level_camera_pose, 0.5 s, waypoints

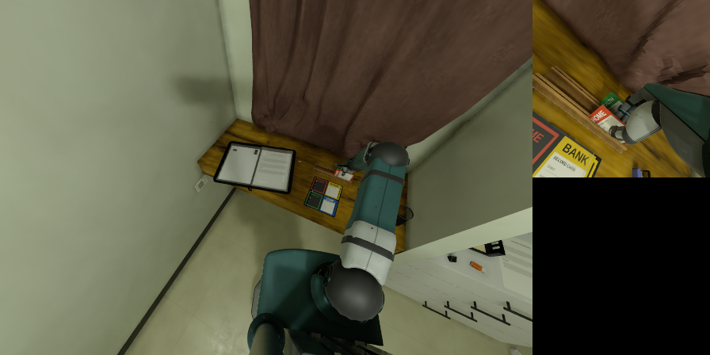R 465 860 631, -2 100 -3, 45 3 89, 15, tips 15 31 124, 21 61 125, 4 62 125. Base. Camera 1734, 0 82 57, 100 0 0
R616715408498600497545503589015t500500500i500500500m500500500 B500500500

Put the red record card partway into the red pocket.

R616715408498600497545503589000t500509501i500490500m500489500
